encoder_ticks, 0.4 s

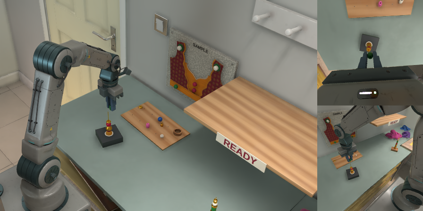R joints -15 15 5 111 -2 53 20, 478 144 1044, 1 0 -100, 1 -100 0, 16. Torso joints 534. Base. Camera -308 -917 2101, 56 55 -62, 73 -68 4
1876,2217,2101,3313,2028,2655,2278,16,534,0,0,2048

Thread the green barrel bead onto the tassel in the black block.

1869,2214,2105,3322,2029,2649,2289,0,534,0,0,2048
